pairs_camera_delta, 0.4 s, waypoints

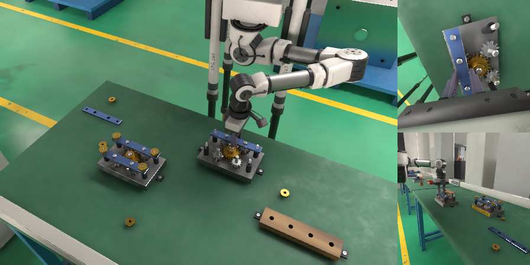R 128 22 1087, 0 68 73, -47 64 -60, 26. Base. Camera 887, -1 -69 -73

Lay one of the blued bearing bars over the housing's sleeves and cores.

position x=+0 y=+1 z=+2 grip=+15 | base forward=+0 left=+0 turn_left=+0.0
